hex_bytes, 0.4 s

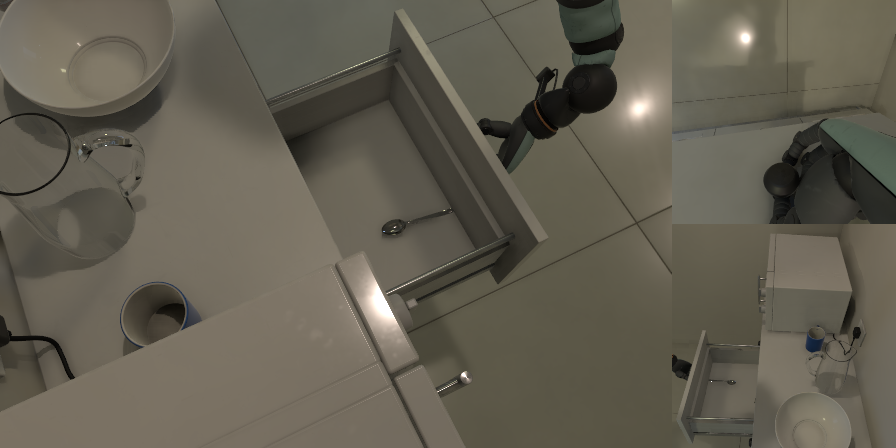R 214 925 493, -95 29 10, 21 87 -45, 7, tips 16 31 108, 22 62 110, 5 43 73, -11 40 65, -27 37 58. Base. Camera 1007, 0 93 36, 100 0 0

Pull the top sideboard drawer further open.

800800800800800800B7E7FF78080380E87F801800801813801800817803801815800800800
